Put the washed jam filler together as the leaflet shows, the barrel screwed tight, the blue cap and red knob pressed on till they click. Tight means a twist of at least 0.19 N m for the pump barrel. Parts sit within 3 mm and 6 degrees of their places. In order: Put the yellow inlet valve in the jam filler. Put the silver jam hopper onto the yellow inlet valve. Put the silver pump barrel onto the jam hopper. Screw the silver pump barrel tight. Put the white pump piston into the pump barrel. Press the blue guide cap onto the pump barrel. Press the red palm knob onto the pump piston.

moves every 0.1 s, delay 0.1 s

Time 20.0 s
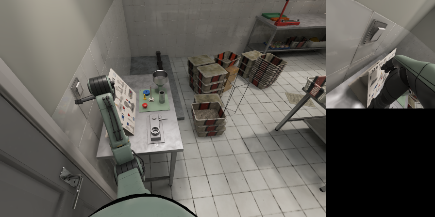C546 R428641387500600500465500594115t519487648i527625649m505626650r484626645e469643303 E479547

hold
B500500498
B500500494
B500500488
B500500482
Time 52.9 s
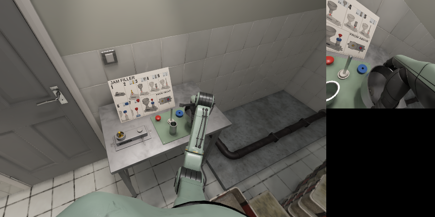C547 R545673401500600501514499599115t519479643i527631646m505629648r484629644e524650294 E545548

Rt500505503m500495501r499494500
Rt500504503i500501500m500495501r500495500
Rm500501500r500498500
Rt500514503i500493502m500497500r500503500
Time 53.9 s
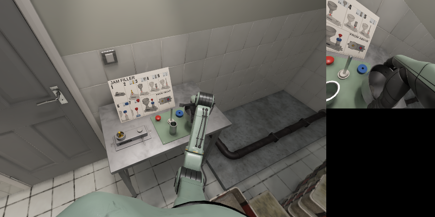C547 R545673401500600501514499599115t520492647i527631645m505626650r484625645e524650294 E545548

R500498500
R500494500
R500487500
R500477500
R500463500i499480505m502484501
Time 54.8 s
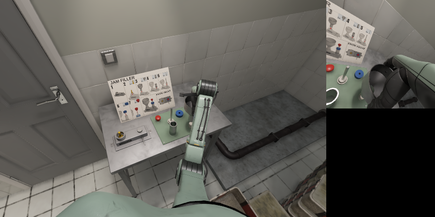C547 R541651400500600501514499599115t520492648i528631645m505627650r484625645e524645302 E545548

R453482488500499500500t498522502
R449489487
R449492487499499501500
R449494487
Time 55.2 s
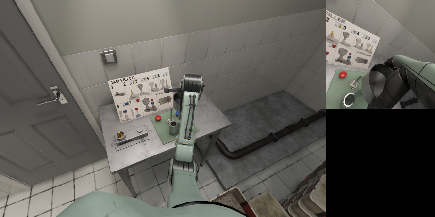C547 R521644395500600502514498599115t520493648i528631645m505628650r484625645e514647301 E545548

R449496487499499500500
R449497486
R449497487500499500500
R450498487
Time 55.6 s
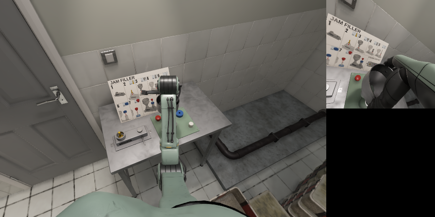C547 R499643389500600501513499599115t520493648i528632645m505628650r484625645e503648298 E545548

R451498487
R452499487
R453499488
R454499488500499500500t498520502i498479506m501482501
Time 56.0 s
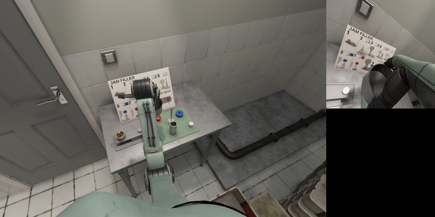C547 R477643383500600501512499599115t520493648i528632645m505628650r484625645e492649296 E545548

R455499488500498501500
R457500489
R458500489
R460499489
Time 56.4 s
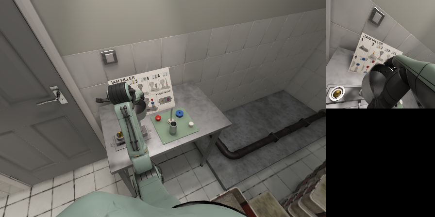C547 R457643378500600501511499599115t520493648i528632645m505628650r484625645e482648293 E545548

R462499490500499500500
R463501490
R467502491
R476504493t497519502i498478506m502482501
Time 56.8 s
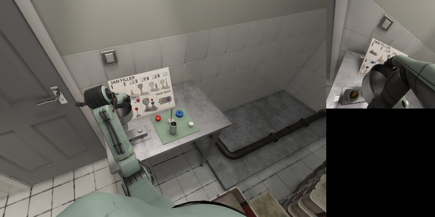C547 R439644374500600501510499599115t520493648i528632645m505628650r484625645e474646291 E545548

R486504496
R494502498
hold
hold
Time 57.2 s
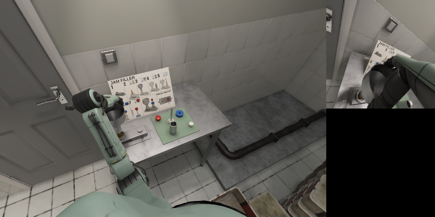C547 R434646372500600501510499599115t519493648i528632645m506628650r484625645e473646290 E545548

hold
hold
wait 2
R500506499501500499500
R500513498501500498500t498518502i498477506
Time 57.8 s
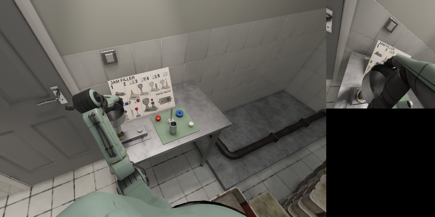C547 R434647372500600502510498599115t519493648i528632645m506628650r484625645e473647289 E545548

R500517498501500498500
R500517499
R500514499501500499500
R500510499
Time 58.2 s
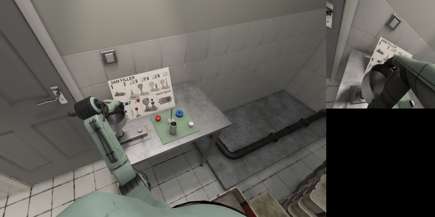C547 R434655372503600503510497599115t519492648i528632645m506628650r484625645e475650285 E545548

R500506499
R501505499
R501506500
R500507500
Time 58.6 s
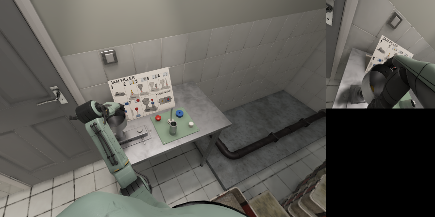C547 R434658372503600503510497599115t519492648i528632645m506628650r484625645e476651284 E545548

R500507500
R500506499
hold
Rt498517502i498476506
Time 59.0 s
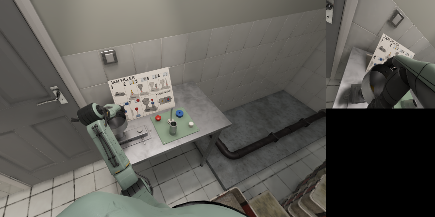C547 R434661372503600503510497599115t519492648i528632645m506628650r484625645e477652283 E545548

R500500500
hold
R500501500t498512502i498482505m501486501
Rt499505501i499494502m500495501
Rt500501500i500501500m500501500
Rt500501500r500501500
Rt500500501i500499500m500501499r500502500
Rt500499500i500499500r500502500
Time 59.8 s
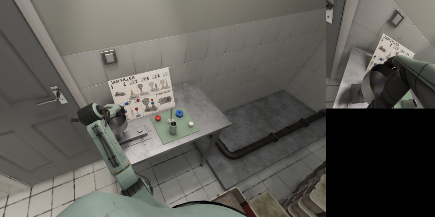C547 R434661372503600503510497599115t519489647i528634644m505630650r484626645e477652283 E545548

Rt500500501i500501498m500503498r500503499
Rt501496499i500507494m500506495r500506497
Rt501491496i499510492m500506495r500506496
Rt501490495m500503497
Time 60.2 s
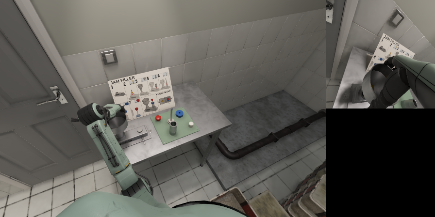C547 R434661372503600503510497599115t520483646i528640638m505635645r484632643e477652283 E545548

R500499500t500495497i500503499m500499500r500502499
R500493500t499500499i500498502m500497501
R500486500i500497504m500497502
R500479500t500502501i500497503
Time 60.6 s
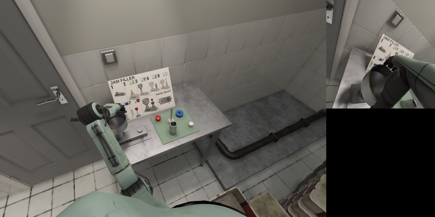C547 R434658372503600503510497599115t519479643i527642638m505633645r484634641e476651284 E545548

R500476500i500497503
R500480500i500497502
R500486500i500497502
Ri500497502
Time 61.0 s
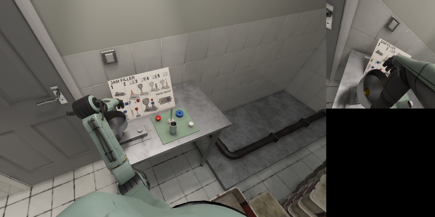C547 R434649372503600503510497599115t520480644i527639641m505633646r484634641e474648287 E545548

R500498500i500497502
Ri500497502
Ri500497502
hold
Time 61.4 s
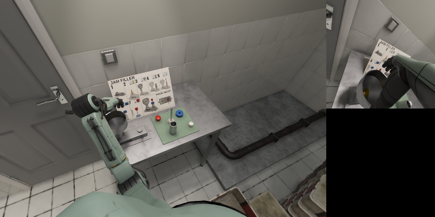C547 R434649372503600503510497599115t520480644i527635644m505633646r484634641e473648287 E545548

Ri501497502r500498501
Rt500502502i502496503m501498501r500473503
Rt500506503i503493504m502495502r501436488
Rt500508503i503493504m503494503r503422451
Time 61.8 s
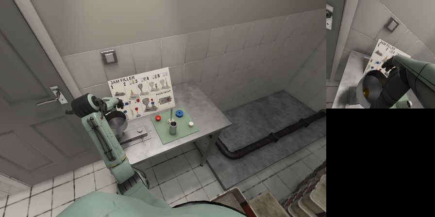C547 R434649372503600503510497599115t520482646i529631647m506630647r484601643e473648287 E545548

Rt500505502r503447442
hold
Rm500499501r501497485
Rr500499493
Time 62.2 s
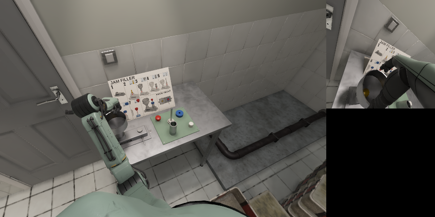C547 R434649372503600503510497599115t519487647i531624650m508626650r487548586e473648287 E545548

R501499500t500502500i500499500m500497500r500501494
R505492501500498500500t500505501i500495500m500494500r500501496
R512485502500496500500t500508501i500493500m500491500
R526489505499492501500t500510501i500494499m500490500
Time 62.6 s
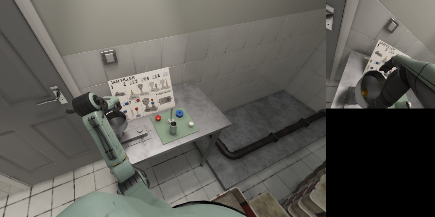C547 R436646372503600503507497600107t520492648i531616652m508620650r487548580e474648289 E545548

R541497508499487500500t500510500i500495498m500489500
R549506509499485500500t500510500i500495499m500489500
R550512510499484501500t500510500i500493500m500489500
R549516510499484500500t500511500i500491500m500489500
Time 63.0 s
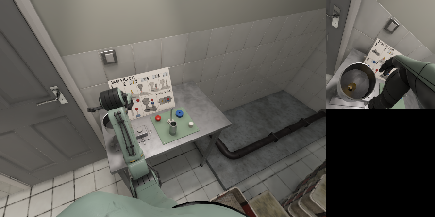C547 R456647376502600502484498599083t520505649i530608650m508606650r487548580e488651290 E545548

R548518509499485500500t500511500i500489500m500490500
R547519509499485500500t500510500i500490500m500495500
R546520509500485501500t500503500i500496500m500495500
R546520509500486501500t500503500i500496500
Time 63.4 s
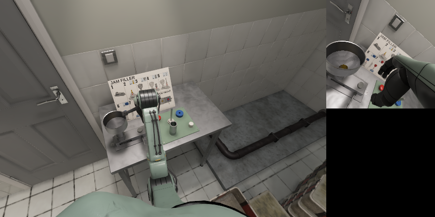C547 R477656381501600502461499592061t520516649i530597650m508597650r487548580e502654289 E545548

R545520508499487500500t499500500i500498500m500499500
R542519508499487500500t500510499i500494499m500496499r500500498
R540519509500487500500t500501500i500498500m500499500r500500499
R539519508500488500500t501505500i500497500m500496500
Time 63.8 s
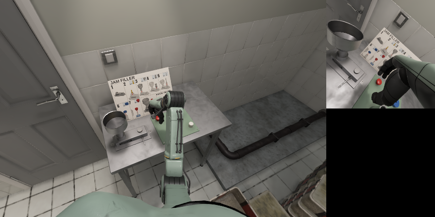C547 R496665384500600501443500582051t520522648i530592650m508593649r487548579e512654290 E545548

R538518507499488500500t500497500i500501500m500501500r500500501
R536517507500489500500t500498500i500501500m500501500
R531517506500490500500
R523516504500493500500
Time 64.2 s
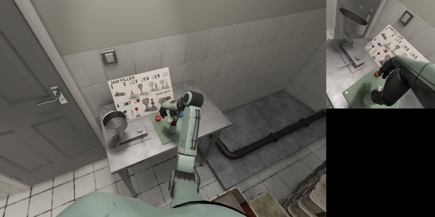C547 R512673387500600500429500570055t519519649i530593650m508593650r487548580e520651293 E545548

R514512503500496500500
R507507501
hold
hold
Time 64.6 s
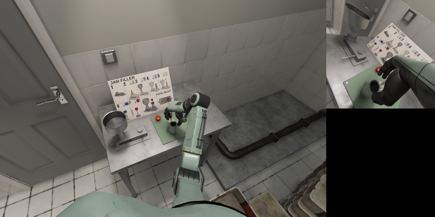C547 R516676388500600500426500568055t519519649i530593650m508594650r487548580e522651294 E545548

hold
R499506499
R499513499500499500500
R499517499
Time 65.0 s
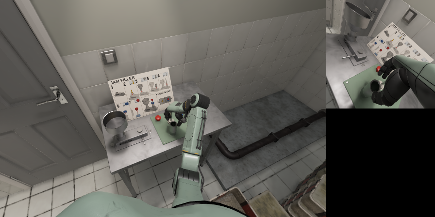C547 R516679388500600500426500567055t519519649i530593650m508594650r487548580e522651293 E545548

R500517500
R500516500
R500512499
R500506499
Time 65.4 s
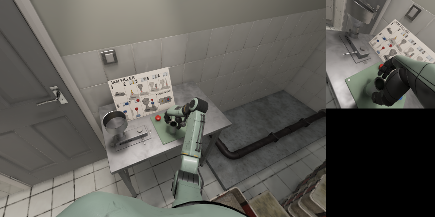C547 R515686388500600500426500567055t519519649i530593650m508594650r487548580e522652291 E545548

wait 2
Rt500502500i500498500m500499500
Rt500505500i500495500m500495500
R500500500
Rt500504500i500495500m500495500
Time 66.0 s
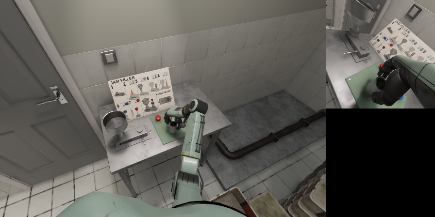C547 R516686388500600500426500567049t520522649i530590650m508591650r487548580e522653291 E545548

Rt500504500i500495500m500496500
Ri500495500m500496500
Rt500504500i500495500m500496500
Rt500499500i500495500m500496500
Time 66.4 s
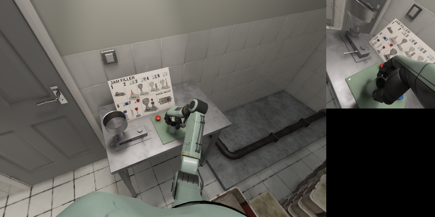C547 R516686388500600500426500567040t520525649i530584650m508585650r487548580e522653291 E545548

Rt500501500i500499500m501500500
Rt501511498i500496499m500497499r500500498
Rt501521495i499492497m500493497r500500496
Rt502527493i499488496m499489496
R500498500t502525494r500500496
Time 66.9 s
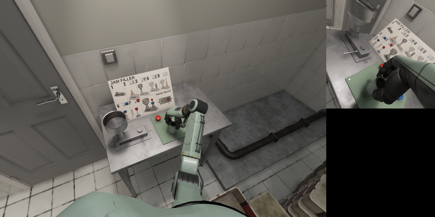C547 R516686388500600500426500567037t520527648i531583650m508584649r487549577e521653291 E545548

R497491500500499500500i498487497m499488497r500500497
R493483500500497500500r500500497
R482479499500492500500m500488496r500501497
R470478499500487500500r500501497
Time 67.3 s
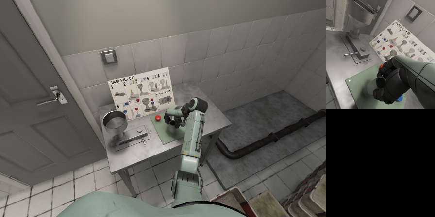C547 R513682387500600500423500564036t519528648i531582650m508583650r487549573e521651293 E545548

R464480499500485500500
R462483498500483500500r500501497
R461486498500483500500
R461486498500483501500
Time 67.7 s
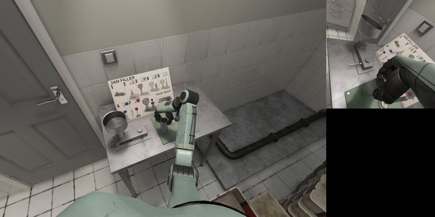C547 R497675387501600500410500544036t519528648i531582650m508583650r487550569e516648299 E545548

R462486497500483501500r499502499
R462487497500483500500
R462488498500484500500
R462490498499484501500
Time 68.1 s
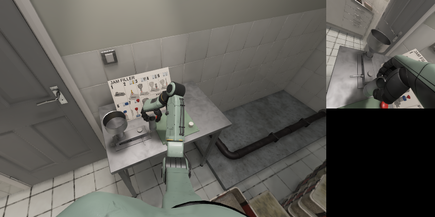C547 R480669386501600500402501519036t519527648i531582650m508583650r486552568e509643306 E545548

R464493498499484501500
R468497498500486500500
R479504498500491500500
R490508499500496501500
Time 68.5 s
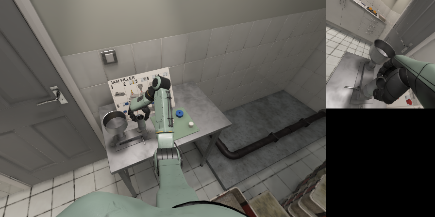C547 R464668385501600500400501496036t519528648i531582650m508583650r486552568e502638311 E545548

R497506500
hold
hold
R500498499
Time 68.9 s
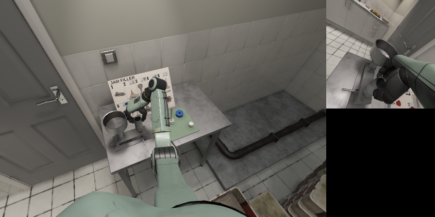C547 R463671385500600500400500494036t519527648i531582650m508583650r486552568e502639310 E545548

hold
hold
hold
R500502499501499500500
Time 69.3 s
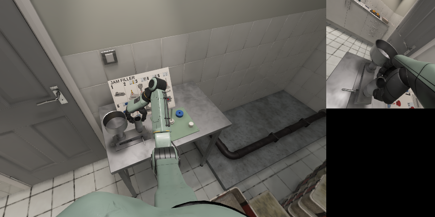C547 R463670385500600500400500494036t519527648i531582650m508583650r486552568e502639310 E545548

R500505498502499500500
R500506498
R500504499
R500503499
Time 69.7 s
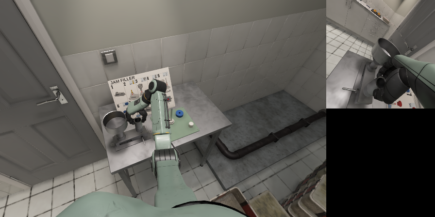C547 R463673384500600501400500493036t519527648i531582650m508583650r486552568e502640309 E545548

R500502499501502500500
R500501500501513500500
R499500499500527500500t503525493
R499500499500536500500
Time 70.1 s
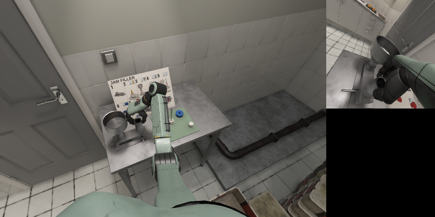C547 R463674385500600502401500515036t519527648i531582650m508583649r486552568e502645303 E545548

R499500500500540500500
R499500500500540500500
R499500499501539500500
R500500499501539500500
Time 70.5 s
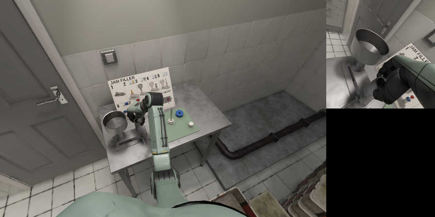C547 R463674385501600501427500569036t519527648i531582650m508583649r486552568e501653290 E545548

R500499500500538500500
R499499500500537499500
R499500500500537499500t505525494
R500499500501537499500
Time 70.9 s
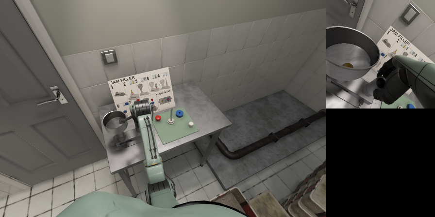C547 R462674385501600500477500597036t519528648i531582650m508584649r486552568e496656283 E545548

R500499499501537499500
R499499500500538499500
R499499500499539499500
R500499500500540499500
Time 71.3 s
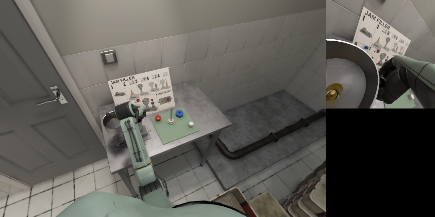C547 R463674385501600500535500594036t520528649i531583650m508584649r486552568e488654285 E545548

R500499500500539499500
R500499500500534499500
R499499500500520499500
hold
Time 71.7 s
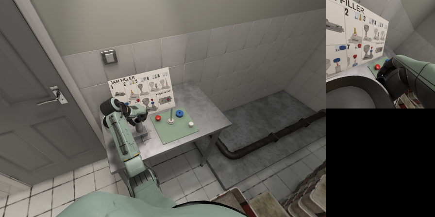C547 R463674385501600500574499567036t520528649i531582650m508584649r486552568e481649291 E545548

hold
R500499499t503523494
R500500499500500500500t501511498i499494499m500494499
R500500498500500501500t499500500i500499500m500500501
R501500498500499501500t500499500i500501500m500501500
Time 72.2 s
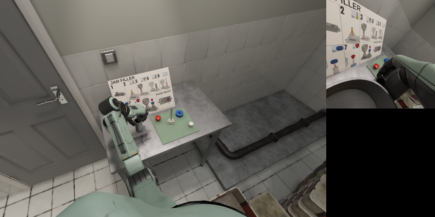C547 R463674385501600500574499567037t520527649i531583650m508584650r486552568e481649291 E545548

R500500499500496500500
R500501499500483500500t500499500i500500499m500501499
R500501499500470500500t500499500i500501500
R501500499500464500500t500495500i500505500m500505500r500499501
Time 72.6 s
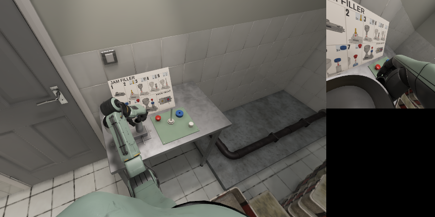C547 R463675385500600500560500580041t520526649i531585650m508586650r486552568e485652287 E545548

R501500499500462501500i499506500m500506500r500498505
R501500500500462501500t499497500i500504500m500504500r501497508
R500501500500462501500i500501500m500501500r501497508
R500501500500462501500m500499500r500499506
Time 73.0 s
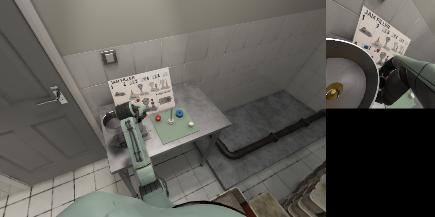C547 R463674385501600500507500600050t520521649i531591650m508592650r486549574e493656283 E545548

R501500500500462501500t500501500r500500504
R501500500500463501500m500499500
R501500501500463501500
R501500501500462501500
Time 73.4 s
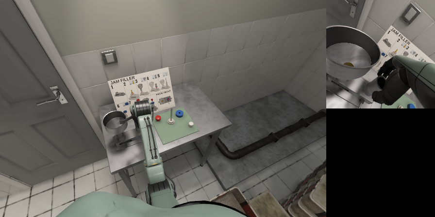C547 R462675385501600500450500587049t520522649i531590650m508590650r487549579e499655287 E545548

R501500500499462501500
R501500500499461501500
R500500500499460500500
R500500501499460500500
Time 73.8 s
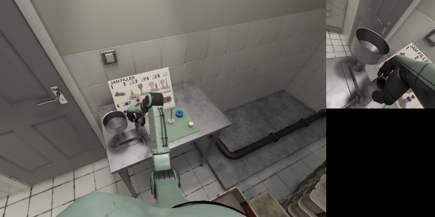C547 R463675385501600500410500544049t520522649i531590650m508590650r487549579e502648299 E545548

R500500501499471501500
R501499500499487501500
hold
R501499499500500500500
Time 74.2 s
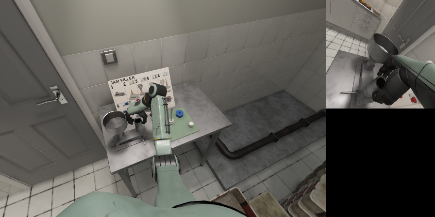C547 R463675385500600500401500510049t520522649i531590650m508590650r487549579e502643305 E545548

Ri500499500
R500501500500501500500t500504500i500496500m500496500
Rt500505500i500495500m500495500
R500501500500502500500t500505500i500495500m500495500
